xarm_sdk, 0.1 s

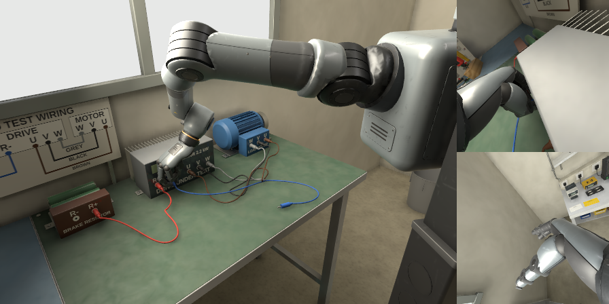R 449 -307 566, 76 52 -39, 42 -85 -32, 96, tips 17 -13 122, 29 106 123, 6 107 125, -18 107 121. L 355 600 56, 9 4 -100, 50 -87 1, 6, tips 17 -37 123, 25 -59 124, 6 -59 123, -14 -43 57. Base. Camera -474 518 566, 88 -11 -46, -14 -99 -3
right.set_servo_cartesian([449.3, -306.6, 565.8, -140.9, -59.9, -8.7])
right.set_gripper_position(850)
right.move_thumb(16.8, -12.7, 121.9)
right.move_index(29.1, 106.0, 123.5)
right.move_middle(5.6, 107.0, 124.6)
right.move_ring(-18.0, 106.8, 121.1)
left.set_servo_cartesian([354.7, 599.7, 55.5, 179.4, -5.4, 29.9])
left.set_gripper_position(50)
left.move_thumb(16.7, -36.9, 122.7)
left.move_index(24.6, -59.3, 124.3)
left.move_middle(5.6, -58.8, 123.5)
left.move_ring(-13.5, -42.6, 56.6)
base.move(0.0, 0.0, 0.0)

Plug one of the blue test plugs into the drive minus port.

right.set_servo_cartesian([450.4, -306.0, 565.5, -141.0, -59.9, -8.7])
left.set_servo_cartesian([359.5, 603.1, 55.1, 179.4, -5.7, 29.9])
left.set_gripper_position(0)
left.move_thumb(20.3, -56.8, 115.2)
left.move_index(23.6, -49.9, 121.1)
left.move_middle(5.6, -49.3, 119.0)
left.move_ring(-13.4, -42.6, 56.5)
